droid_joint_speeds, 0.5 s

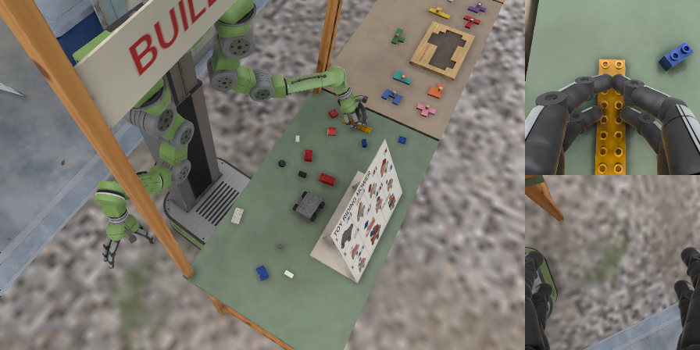R joints 83 -20 27 130 118 163 130, 158 -501 144, 20 -29 -94, -20 -95 25, 126, tips 18 -74 147, 18 74 147, -18 74 147, -18 -74 147. L joints 49 -22 64 51 49 -78 65, 486 503 29, 61 7 -79, 11 -99 0, 0, tips 18 5 147, 18 -7 147, -18 -18 147, -18 16 147. Torso joints 678. Base. Camera 759 -557 1387, -29 39 -87, 80 60 0

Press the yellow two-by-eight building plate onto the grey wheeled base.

[0.00, 0.00, 0.00, 0.00, 0.00, 0.00, 0.00, 0.00, 0.000, 0.000, 0.000, 0.000, 0.000, 0.000, 0.000, 0.000, 0.000, 0.000, 0.000, 0.000, 0.00, -0.01, 0.02, 0.01, 0.00, -0.02, 0.02, 1.00, 0.000, 0.004, 0.000, 0.000, -0.003, 0.001, 0.000, 0.000, 0.000, 0.000, 0.000, 0.000, 0.000, 0.000, 0.000, 0.000]
